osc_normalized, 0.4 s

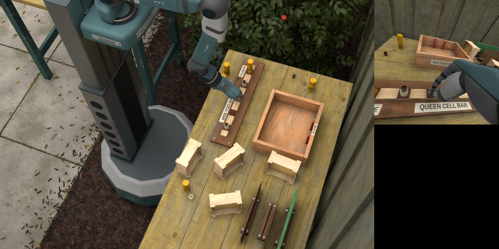R 474 60 57, 18 38 -91, 90 -43 0, 0, tips 16 37 124, 16 57 126, 7 44 68. Camera 800 -906 1662, -25 42 -87, 92 39 -8

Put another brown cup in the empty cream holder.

[-0.006, 0.003, -0.041, 0.000, 0.000, 0.000, 1.00, 0.000, 0.000, 0.000, 0.000, 0.000, 0.000, 0.000, 0.001, -0.023]
